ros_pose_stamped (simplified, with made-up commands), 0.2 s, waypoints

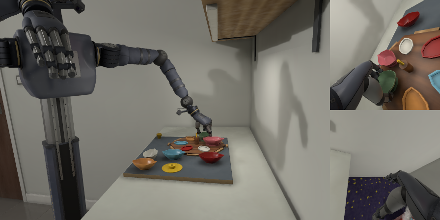R 576 -96 1258, 1 -1 -100, 100 -1 1, 96, tips 15 -12 123, 21 106 124, 4 106 125, -13 107 122, -28 104 102. L 323 671 869, 0 17 -99, -99 -10 -2, 33, tips 14 -13 124, 15 -77 125, 6 -45 63, -11 -43 56, -22 -41 51. Base. Camera 1072 -217 1250, -76 62 -19, 64 77 -6
right_pose: {position: {x: 0.5763, y: -0.0961, z: 1.2582}, orientation: {x: 0.709, y: 0.705, z: -0.001, w: 0.005}}
right_gripper: {position: 0.0960}
right_thumb: {thumb_x: 0.0150, thumb_y: -0.0121, thumb_z: 0.1231}
right_index: {index_x: 0.0211, index_y: 0.1056, index_z: 0.1242}
right_middle: {middle_x: 0.0040, middle_y: 0.1063, middle_z: 0.1253}
right_ring: {ring_x: -0.0125, ring_y: 0.1067, ring_z: 0.1216}
right_little: {little_x: -0.0281, little_y: 0.1044, little_z: 0.1022}
left_pose: {position: {x: 0.3233, y: 0.6709, z: 0.8690}, orientation: {x: -0.741, y: 0.666, z: 0.055, w: 0.064}}
left_gripper: {position: 0.0325}
left_thumb: {thumb_x: 0.0144, thumb_y: -0.0133, thumb_z: 0.1239}
left_index: {index_x: 0.0146, index_y: -0.0771, index_z: 0.1251}
left_middle: {middle_x: 0.0062, middle_y: -0.0446, middle_z: 0.0625}
left_ring: {ring_x: -0.0105, ring_y: -0.0427, ring_z: 0.0562}
left_little: {little_x: -0.0220, little_y: -0.0415, little_z: 0.0512}
base: {forward: 0.0000, left: 0.0000, turn_left: 0.000}

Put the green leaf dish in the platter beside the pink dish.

right_pose: {position: {x: 0.5764, y: -0.0960, z: 1.2582}, orientation: {x: 0.709, y: 0.705, z: -0.002, w: 0.006}}
right_thumb: {thumb_x: 0.0149, thumb_y: -0.0120, thumb_z: 0.1231}
left_pose: {position: {x: 0.3234, y: 0.6736, z: 0.8688}, orientation: {x: -0.741, y: 0.666, z: 0.058, w: 0.065}}
left_gripper: {position: 0.0367}
left_thumb: {thumb_x: 0.0144, thumb_y: -0.0099, thumb_z: 0.1239}
left_index: {index_x: 0.0147, index_y: -0.0805, index_z: 0.1250}
left_ring: {ring_x: -0.0108, ring_y: -0.0430, ring_z: 0.0561}
left_little: {little_x: -0.0214, little_y: -0.0411, little_z: 0.0517}
base: {forward: 0.0001, left: 0.0000, turn_left: 0.000}
